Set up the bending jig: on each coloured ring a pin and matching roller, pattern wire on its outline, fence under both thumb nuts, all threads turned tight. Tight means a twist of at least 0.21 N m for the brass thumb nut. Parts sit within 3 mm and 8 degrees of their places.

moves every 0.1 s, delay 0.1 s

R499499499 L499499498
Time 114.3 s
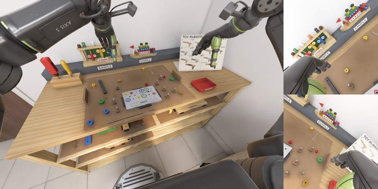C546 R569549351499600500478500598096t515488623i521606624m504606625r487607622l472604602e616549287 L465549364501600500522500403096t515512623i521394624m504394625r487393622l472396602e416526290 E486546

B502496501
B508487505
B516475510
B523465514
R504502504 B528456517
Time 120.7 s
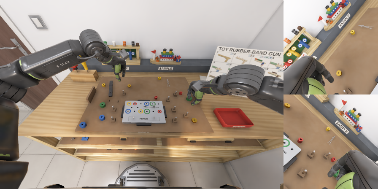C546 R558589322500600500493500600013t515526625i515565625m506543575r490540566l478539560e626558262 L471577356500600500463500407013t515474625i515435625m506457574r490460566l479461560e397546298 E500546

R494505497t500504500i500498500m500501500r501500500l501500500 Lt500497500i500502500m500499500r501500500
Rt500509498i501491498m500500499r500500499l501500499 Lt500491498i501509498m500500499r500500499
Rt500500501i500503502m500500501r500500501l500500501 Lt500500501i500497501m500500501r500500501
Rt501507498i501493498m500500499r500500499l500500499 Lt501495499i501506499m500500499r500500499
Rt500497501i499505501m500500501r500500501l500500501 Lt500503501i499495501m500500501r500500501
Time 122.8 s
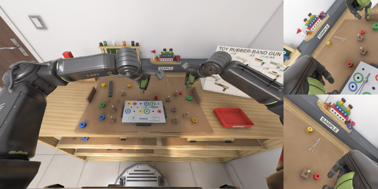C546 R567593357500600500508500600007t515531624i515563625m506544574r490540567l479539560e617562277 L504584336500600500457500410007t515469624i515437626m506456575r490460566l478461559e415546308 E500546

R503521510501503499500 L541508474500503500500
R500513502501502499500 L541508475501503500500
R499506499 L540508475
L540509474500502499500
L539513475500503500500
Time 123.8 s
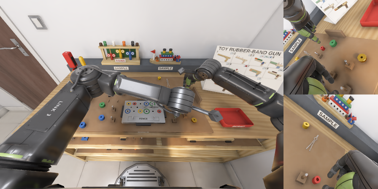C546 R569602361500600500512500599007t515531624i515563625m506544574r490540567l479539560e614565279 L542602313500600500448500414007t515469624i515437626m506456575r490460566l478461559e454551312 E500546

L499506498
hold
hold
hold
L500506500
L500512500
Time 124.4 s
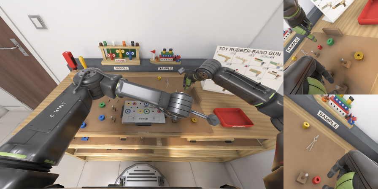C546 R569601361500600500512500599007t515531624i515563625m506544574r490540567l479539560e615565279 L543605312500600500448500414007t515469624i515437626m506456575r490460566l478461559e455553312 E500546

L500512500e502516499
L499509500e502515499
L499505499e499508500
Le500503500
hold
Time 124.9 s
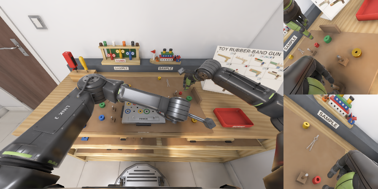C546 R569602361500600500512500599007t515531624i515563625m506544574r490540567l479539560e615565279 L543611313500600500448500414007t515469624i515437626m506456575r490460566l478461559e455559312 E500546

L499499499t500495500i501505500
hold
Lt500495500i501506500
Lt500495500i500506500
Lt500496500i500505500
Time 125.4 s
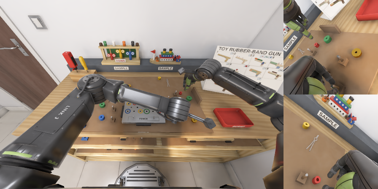C546 R569602361500600500512500599007t515531624i515563625m506544574r490540567l479539560e615565279 L543611313500600500448500414000t515464624i516442626m506456575r490460566l478461559e455559312 E500546

Lt500498499i500503499m500500499
Lt500494498i501507497m500500497r500500498l501500499
Lt501494497r500500497l501500497
Lt501492498i501508498m500500497
Lm500500497r500500497
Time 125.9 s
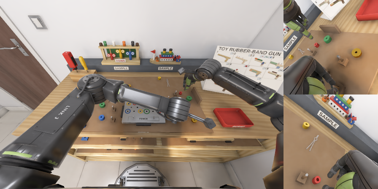C546 R569602361500600500512500599007t515531624i515563625m506544574r490540567l479539560e615565279 L543611313500600500448500414000t515463624i516444626m506456572r490460565l479461558e455559312 E500546

Lm500500497r500500497l500500498
Lm500500497l500500498
Lm500500497r500500497l500500498
R498499499
R490498499500498500500 L499494499m500500497r500499498l500499498
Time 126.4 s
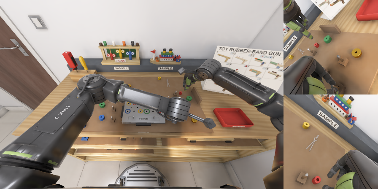C546 R569602361500600500512500599007t515531624i515563625m506544574r490540567l479539560e615565279 L543611313500600500448500414000t515463625i516444626m506456568r490460560l479460554e455559312 E500546

R481498499500497500500 L499487499
R475502500500495500500 L499482499
R473506499500494500500 L496481500r499498499
R482508499500496500500 L486486503500499500500
R493508499500498500500 L475492507500498500500
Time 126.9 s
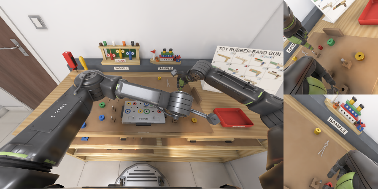C546 R558603361500600500505500600007t515531624i515563625m506544574r490540567l479539560e611567283 L542604313500600500448500414000t515463625i516444626m506456565r490459558l478459553e455555312 E500546

R498505499 L464496510500496500500
L456498512499495500500e459501501
L453499514499495501500e456502499
L453499514499495501500e455502496
L453498513499495500500
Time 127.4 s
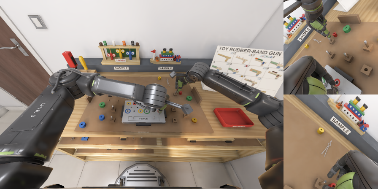C546 R558605361500600500504500600007t515531624i515563625m506544574r490540567l479539560e611568284 L521602320500600499455499411000t515463625i516444626m506456565r490458558l478459553e436554313 E500546

L454500512499495500500
L457502512500495501500
L463504510500495501500
L476506506
L490508502500499500500
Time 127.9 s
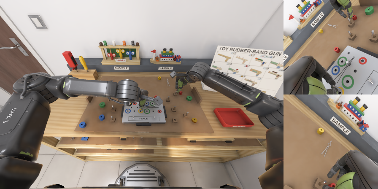C546 R558605361500600500504500600007t515531624i515563625m506544574r490540567l479539560e611568283 L498604327500600498464498407000t515463625i516444626m506456565r490458558l478459553e414555307 E500546

L497505500
hold
hold
L499499499
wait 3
R498498499
hold
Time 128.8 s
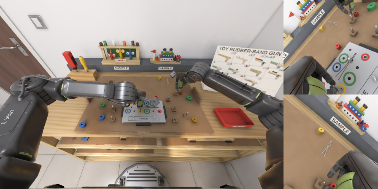C546 R558605361500600500504500600007t515531624i515563625m506544574r490540567l479539560e611568283 L497606327500600498464498407000t515463625i516444626m506456565r490458558l478459553e411556306 E500546

hold
hold
L499500499501500499500
L499501499502500498500
L499501499503500498500
L499501499503500498500
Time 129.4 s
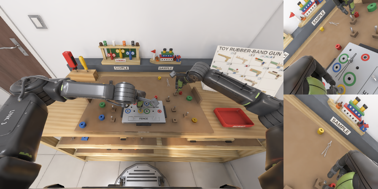C546 R558605361500600500504500600007t515531624i515563625m506544574r490540567l479539560e611568284 L497606328501600500464500407000t515463625i516444626m506456565r490458558l478459553e410557306 E500546

L499501499
R500500499 L499501500
R500506500 L499501500
R501512500
R500512500 L499501499
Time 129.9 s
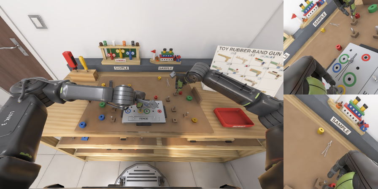C546 R558606362500600500504500600007t515531624i515563625m506544574r490540567l479539560e611568283 L497607328503600502464503407000t515463625i516444626m506456565r490458558l478459553e409558306 E500546

R500509499 L499502499
R499505499 L499502499
L499500499
hold
Rt500505500i501496500
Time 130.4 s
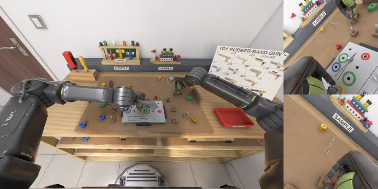C546 R558611362500600500504500600007t515531624i515563625m506544574r490540567l479539560e611570283 L497608328503600502464503407000t515463625i516444626m506456565r490458558l478459553e409559306 E500546

hold
Rt500505500i501496500
Rt500505500i500496500
Rt500504500i500496500
Rt500504500i500496500
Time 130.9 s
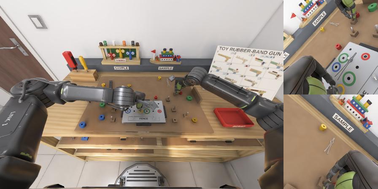C546 R558611362500600500504500600000t515537625i516558626m506544574r490540567l479539560e611570283 L497608328503600502464503407000t515463625i516444626m506456565r490458558l478459553e409559306 E500546

Rt500502499i500497499r500500499l500500499
Rt500506498i501494498m500500497r500500497l500500498
Rl501500497
Rt500508498i501493498m500500497r500500497
Rt501508498m500500497r500500497l501501497
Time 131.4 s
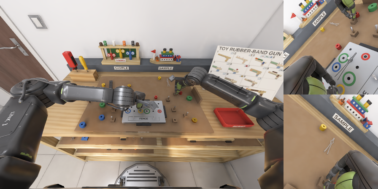C546 R558611362500600500504500600000t515538624i516557625m506544571r490540564l479539558e611570283 L497608328503600502464503407000t515463625i516444626m506456565r490458558l478459553e409559306 E500546

Rm500500497r500500497
Rt501507498m500500497r500500497l500500498
Rm500500497l500500498
L499502499
Rm500500498r500501498l500501499 L499504499t500495499i501506498
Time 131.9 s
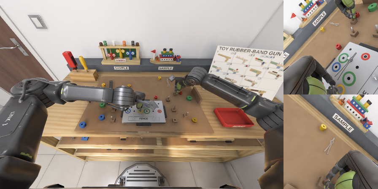C546 R558611362500600500504500600000t515538625i516557626m507544567r490540560l479539554e611570283 L497608328503600502464503407000t515463625i516444626m506456565r490458558l478459553e409559306 E500546

L499503499t500498499i500502499
Lt500501500i500499500
Rr499501499l500501499 Lt500503500i499497500
Lt500505500i499495500
Lt500506499i499493499m500500502r500502503l500500502
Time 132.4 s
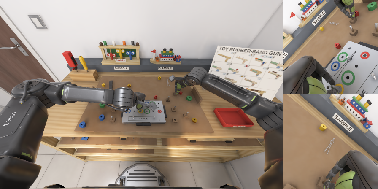C546 R558611362500600500504500600000t515538625i516557626m507544566r490541558l478541553e611570283 L497610328503600502464503407001t515465625i516443626m506456565r490458558l478459553e409560306 E500546

Lt500503500i499495500r500501505
Li500498500m500500507r500500504l500501505
R499498499 Lt500499500r500500504
R499493499e501494500 Lm500500505l501501504
R499488499 L500498499r500500502
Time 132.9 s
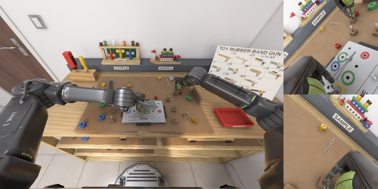C546 R558611362500600500504500600000t515538625i516557626m507544566r490542558l478541553e611570283 L497610328503600502464503407007t515469624i515438626m507456572r490459564l478460558e409560306 E500546

R499483499 L499494499m500500502r500500502
R497482498 L499489499
R485485493501498500500 L499484499r500501501
R471492486501495500500 L497483498t500501500
R459496481501493500500 L486487494500502500500
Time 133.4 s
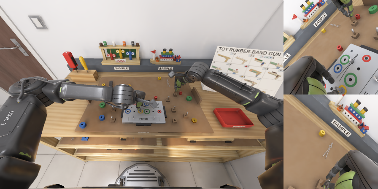C546 R553604360500600501501499600000t515538625i516557626m507544566r490542558l478541553e610567284 L497606328503600502464503407006t515468624i516438626m507456574r490460566l479461559e409558306 E500546

R452498478501492501500 L473493490500505501500
R449498476501492501500e482503516 L461497486499508501500
R449498476501492500500e479502518 L454498484499509501500
R450498477501492500500e475503519 L452499483499510501500
R451499477501492501500e474504518 L453500482499510501500
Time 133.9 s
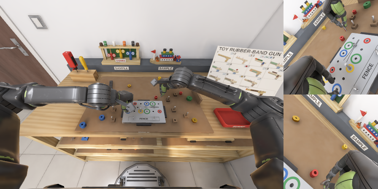C546 R528603348500600503486497599000t515538625i516557626m507544566r490542558l478541553e602569292 L478603322501600501453502412007t515469624i516438626m507456574r490460566l479461559e392555295 E500546

R454500478501492501500 L457501483499509501500
R459502480501493501500 L462503486499508501500
R474506487500496500500 L476506491499505501500
R489509493500497500500 L489507495
R498506498 L497504498500501500500
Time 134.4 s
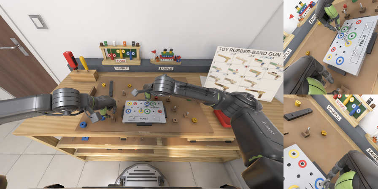C546 R507605340499600504475496597000t515538625i516557626m507544566r490542558l478541553e590572301 L459605315500600500441500419007t515469624i516438626m507456574r490460566l479461559e373555271 E500546

L501501499500501500500
R501499499
hold
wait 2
R502499499
R503499500 L502498500
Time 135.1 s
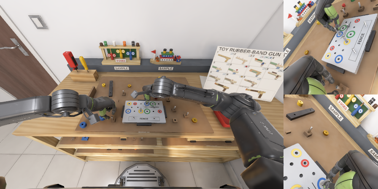C546 R507607339499600504474496596000t515538625i516557626m507544566r490542558l478541553e589573300 L459606315500600500441500420007t515469624i516438626m507456574r490460566l479461559e372556269 E500546

hold
R501499499
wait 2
R501500500
R502500500
R503500501
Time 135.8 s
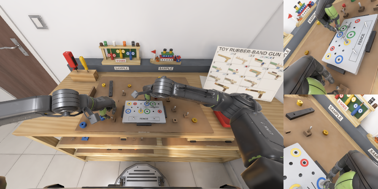C546 R507607340499600504474496596000t515538625i516557626m507544566r490542558l478541553e589573300 L459606315500600500441500420007t515469624i516438626m507456574r490460566l479461559e372556270 E500546

hold
R502500501
R501501500 L501500499
R501501500 L501506499
R501501500 L501512498
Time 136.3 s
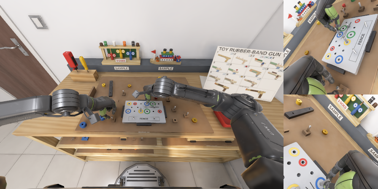C546 R508608340499600504474496596000t515538625i516557626m507544566r490542558l478541553e590574300 L459606315500600500441500419007t515469624i516438626m507456574r490460566l479461559e372556270 E500546

R501502499 L500512498
R501502499 L500509499
L501505499
hold
hold
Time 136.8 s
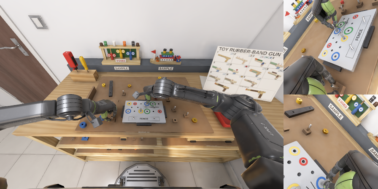C546 R508609341499600504474496596000t515538625i516557626m507544566r490542558l478541553e590574299 L459612315500600500441500419007t515469624i516438626m507456574r490460566l479461559e372558270 E500546

Lt500495500i500506500
hold
Li501507499
Lt500496500i501507499
Lt500496500i501506499
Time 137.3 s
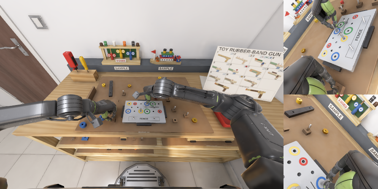C546 R508609341499600504474496596000t515538625i516557626m507544566r490542558l478541553e590574299 L459612315500600500441500420000t515465624i516444626m507456574r490460566l479461559e372558270 E500546

Lt500497499i500503499
Lt501494497i501506497m500500497r500500497l500500498
hold
Lt501492498i501508498m500500497r500500497l501500497
Lm500500497r500500497
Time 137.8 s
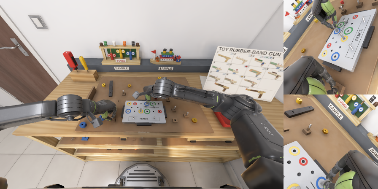C546 R508609341499600504474496596000t515538625i516557626m507544566r490542558l478541553e590574299 L459612315500600500441500420000t515464624i516445625m507456572r490460564l478461557e372558270 E500546

Lm500500497l501499498
Lm500500497r500500497l500500498
hold
R500500498 Lm500500497r500499498l500499498
R500502498
R501504499t501505498i501494498
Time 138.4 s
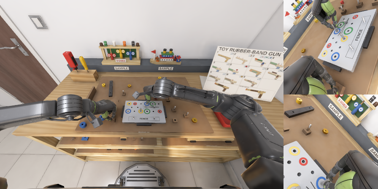C546 R508609340499600504474496596000t515538625i516557626m507544566r490542558l478541553e590574299 L459611315500600500441500420000t515464624i516445626m507456567r490460560l479460554e372558270 E500546

Rt500502499i500498499 Lm500499499r500499499
Rt500499500i500501500
Rt500497500i500504500
Rt500495500i499505500
Rt500494500i499505500m500499503r500499503l500498502
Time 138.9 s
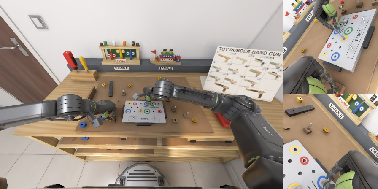C546 R508610340499600504474496596000t515536625i516558626m507544566r490542558l478541553e590575299 L459611315500600500441500420000t515464624i516445626m507455565r490459559l478459553e372558270 E500546

Rt500496500i499502500m500498504r501498503l500499504
Rt500499500m500498504r500499506
Rm500499503l500500503
Rm500500502
Rm500500502r500500502l501500502 L500498499
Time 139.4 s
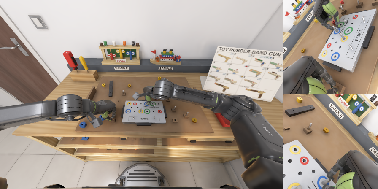C546 R508610340499600504474496596005t515532624i515562626m507542570r490540563l478540557e590575299 L459611315500600500441500420000t515464624i516445626m507455565r490459559l478459553e372558270 E500546

R500494499m500501502r500500502 L500493499
R500488499 L501488499
R501483499l500499501 L501484499
R504482498500501500500t500499500i500501500m499501501 L502482500500499500500
R514486496500502500500m499501501e510490497 L511486507499494500500
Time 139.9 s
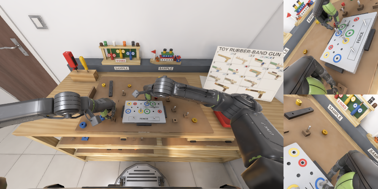C546 R508606340499600504474496596005t515532624i515562626m507542573r490540566l479540559e590573300 L459607315500600500441500419000t515464624i516445626m507455565r490459559l478459553e372556269 E500546

R528492493499504500500e522492489 L522492514499489501500
R541497490499506500500e531495481 L529496519499486501500
R549499488499507500500m500500501 L532499520499484500500
R551499487498507499500 L531501520499483499500
R549499487498507499500 L528503518499484500500
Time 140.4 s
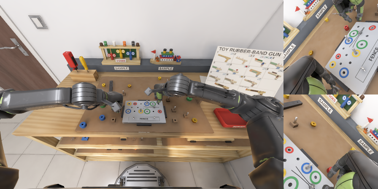C546 R524602336499600503483497598007t515531624i515563626m506543574r490540566l478539559e603570292 L470604323500600498459498409000t515464624i516445626m507455565r490459559l478459553e384555287 E500546

R546501487499507499500 L518506511500489500500
R540503489499506500500 L508508504500495500500
R525505492
R512507496499502499500 L499501499
R504505498 L499500499501500499500
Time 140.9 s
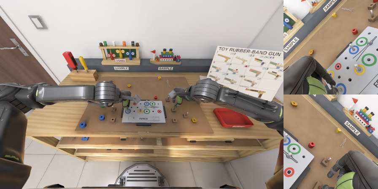C546 R546604330499600501493499600007t515531624i515563626m506543574r490540566l478539559e618568274 L479607328501600496475497403000t515464624i516445626m507455565r490459559l478459553e395557297 E500546

hold
L499499499500500500500
hold
hold
hold
R498499499
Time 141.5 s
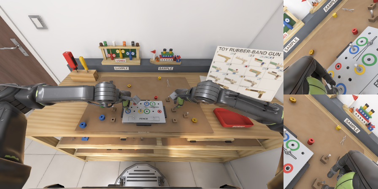C546 R548606330500600500495500600007t515531624i515563626m506543574r490540566l478539559e618568274 L479607328501600497475497403000t515464624i516445626m507455565r490459559l478459553e395558297 E500546

L499499499
hold
R499498500 L499499499
hold
R500499499
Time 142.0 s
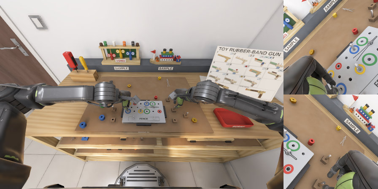C546 R547605330500600500494500600007t515531624i515563626m506543574r490540566l478539559e618568274 L478607328501600497475497403000t515464624i516445626m507455565r490459559l478459553e395558297 E500546

L500499499501500500500
L500500499502500499500
L500500498503500499500
L499500498504500499500
L499501499503500499500
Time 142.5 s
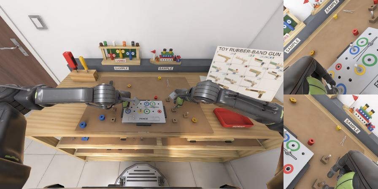C546 R547605330500600500494500600007t515531624i515563626m506543574r490540566l478539559e618568274 L478607328502600500475501403000t515464624i516445626m507455565r490459559l478459553e394558297 E500546

L499501500
R499502499 L499501500
R499509498 L499501500
R499513498 L499501500
R500511498e501501498 L499502499
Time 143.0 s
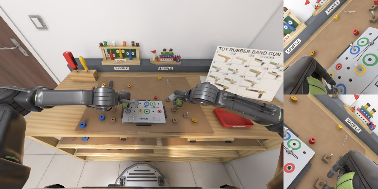C546 R547608330500600500494500600007t515531624i515563626m506543574r490540566l478539559e618569274 L478608329503600502475503403000t515464624i516445626m507455565r490459559l478459553e394559296 E500546

R500507499
R499502499 L500500498
L500500499
hold
Rt500505500i500494500
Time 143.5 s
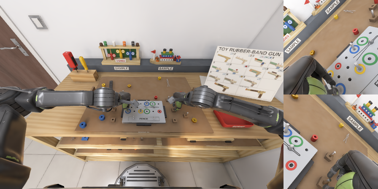C546 R547611329500600500495500600007t515531624i515563626m506543574r490540566l478539559e618570273 L478609329503600502475503403000t515464624i516445626m507455565r490459559l478459553e394560296 E500546

hold
Rt500505500i501494500
Rt500505500i501494500
Rt500505500i501494500
Rt500502499i500497499
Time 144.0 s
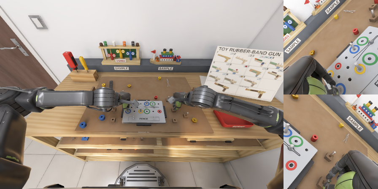C546 R547611329500600500495500600000t515536625i516557626m506543574r490540566l478539559e618570273 L478609329503600502475503403000t515464624i516445626m507455565r490459559l478459553e394560296 E500546

Rt501505498i501493497m500500498r500500498l501500499
Rt501506497i501492496m500500497r500500497l501501497
Rt501508497i501495497m500500497
Rm500500497r500500497
Rt501507498m500500497r500500497l500500498
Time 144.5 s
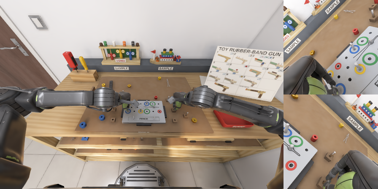C546 R547611329500600500495500600000t515537624i516555626m506543572r490540563l479540557e618570273 L478609329503600502475503403000t515464624i516445626m507455565r490459559l478459553e394560296 E500546

hold
Rm500500497r500501497l500500498
L500500499
Rm500500497l500501498 L500503499
L499504499t500497499i501504499
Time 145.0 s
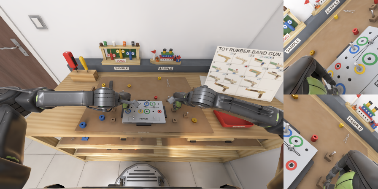C546 R547611329500600500495500600000t515537624i516556625m506544568r490541559l478540554e618570273 L478610329503600502475503403000t515464624i516445626m507455565r490459559l478459553e394560296 E500546

Rm500501498r500501499 L499501499t501500500i500501500
Lt500502500i500498500
Lt500504500i499496500
Lt500506500i499492499m500500502r500500502l500500501
Li499493499m500499503r500501504l500501504
